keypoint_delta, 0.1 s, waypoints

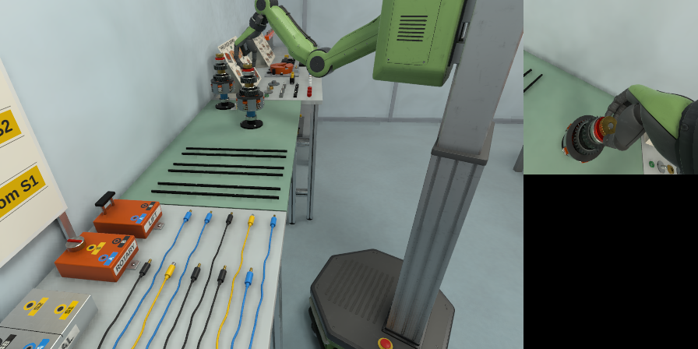R -67 250 1273, 11 99 1, -93 10 36, 29, tips 10 24 124, 24 68 125, 6 68 125, -11 43 55. Base. Camera 1303, -2 51 86, 100 4 0

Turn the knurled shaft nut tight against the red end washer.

R501500509484501489514499484t513533488i498486496m499488496r500500500 B500500500
